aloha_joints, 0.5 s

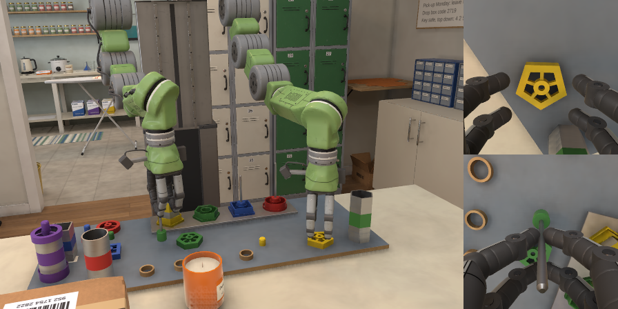R joints -11 6 55 41 135 127 -50, 564 -105 967, 0 0 -100, -96 -27 0, 1, tips 19 -7 147, 18 10 147, -18 7 146, -18 -4 146. L joints 3 39 12 39 145 110 113, 649 226 917, 0 0 -100, -88 48 0, 56, tips 18 36 147, 18 -36 147, -18 -36 146, -18 36 147. Torso joints 825. Base. Camera 1380 -141 1335, -93 21 -30, 23 97 -3
[0.050, 0.679, 0.217, 0.687, 2.523, 1.917, 1.976, 0.45, 0.018, 0.036, 0.147, 0.018, -0.036, 0.147, -0.018, -0.036, 0.146, -0.018, 0.036, 0.147, -0.191, 0.103, 0.963, 0.709, 2.358, 2.211, -0.867, 0.01, 0.019, -0.007, 0.147, 0.018, 0.010, 0.147, -0.018, 0.007, 0.146, -0.018, -0.004, 0.146, 0.825, 0.000, 0.000, 0.000]

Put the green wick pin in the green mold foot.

[0.050, 0.682, 0.215, 0.685, 2.524, 1.915, 1.977, 0.45, 0.018, 0.036, 0.147, 0.018, -0.036, 0.147, -0.018, -0.036, 0.147, -0.018, 0.036, 0.147, -0.393, -0.127, 1.145, 0.850, 2.247, 2.378, -0.776, 0.00, 0.019, 0.001, 0.143, 0.018, -0.003, 0.141, -0.018, -0.003, 0.142, -0.018, 0.007, 0.142, 0.825, 0.000, 0.000, 0.000]
